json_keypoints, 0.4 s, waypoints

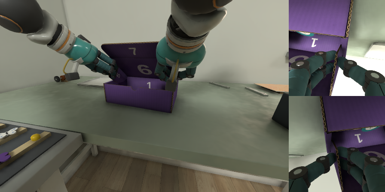R 514 45 903, 81 14 -57, -7 99 14, 0, tips 0 -9 145, 12 6 146, -12 7 146. L 528 255 902, 79 -23 -57, 19 97 -14, 0, tips 0 8 145, 12 -7 146, -12 -7 147. Base. Head 17 21. Camera 186 27 961, 90 27 -35, 29 -96 0
{"right": {"points": [416.7, 28.2, 971.1, 514.9, 35.1, 901.7, 513.4, 54.8, 904.4], "thumb": [0.0, -8.7, 144.8], "index": [11.5, 6.4, 145.7], "middle": [-11.5, 6.5, 146.1]}, "left": {"points": [433.2, 283.0, 970.0, 529.6, 264.6, 900.2, 525.8, 245.2, 903.0], "thumb": [0.0, 8.0, 145.1], "index": [11.5, -7.0, 146.2], "middle": [-11.5, -7.5, 146.5]}, "base": [0.0, 0.0, 0.000], "head": [0.298, 0.358]}

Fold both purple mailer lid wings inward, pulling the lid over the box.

{"right": {"points": [417.0, 27.6, 968.5, 515.3, 34.8, 899.4, 513.9, 54.5, 902.3], "thumb": [0.0, -6.7, 143.8], "index": [11.5, 4.4, 145.2], "middle": [-11.5, 3.0, 145.1]}, "left": {"points": [432.5, 282.5, 967.6, 529.0, 264.2, 898.0, 525.2, 244.7, 900.7], "thumb": [0.0, -3.7, 139.9], "index": [11.5, 1.1, 141.9], "middle": [-11.5, 3.4, 142.2]}, "base": [-0.2, -0.1, 0.000]}
